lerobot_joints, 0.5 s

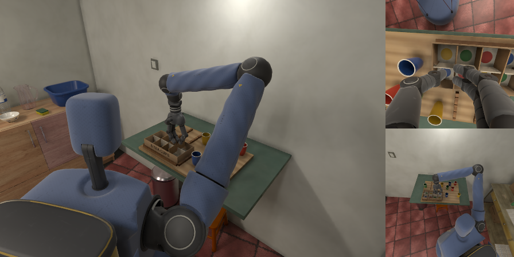R joints 133 19 -118 108 -72 37 110, 679 -35 127, -4 -7 -100, 44 89 -8, 13, tips 0 -18 176, 15 17 178, -15 17 178. Torso joints 523. Camera -330 -344 803, 85 19 -49, 23 -97 2
{"j1.pos": 133.3, "j2.pos": 18.5, "j3.pos": -117.5, "j4.pos": 107.5, "j5.pos": -71.6, "j6.pos": 36.7, "j7.pos": 109.6, "grip.pos": 9, "thumb_x.pos": 0.0, "thumb_y.pos": -18.4, "thumb_z.pos": 176.4, "index_x.pos": 15.2, "index_y.pos": 17.0, "index_z.pos": 178.1, "middle_x.pos": -15.2, "middle_y.pos": 17.2, "middle_z.pos": 178.3, "t1.pos": 522.8}

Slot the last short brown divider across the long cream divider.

{"j1.pos": 131.5, "j2.pos": 18.2, "j3.pos": -118.5, "j4.pos": 108.5, "j5.pos": -70.9, "j6.pos": 34.6, "j7.pos": 110.8, "grip.pos": 9, "thumb_x.pos": 0.0, "thumb_y.pos": -18.8, "thumb_z.pos": 176.6, "index_x.pos": 15.2, "index_y.pos": 17.2, "index_z.pos": 178.0, "middle_x.pos": -15.2, "middle_y.pos": 17.7, "middle_z.pos": 178.4, "t1.pos": 522.6}
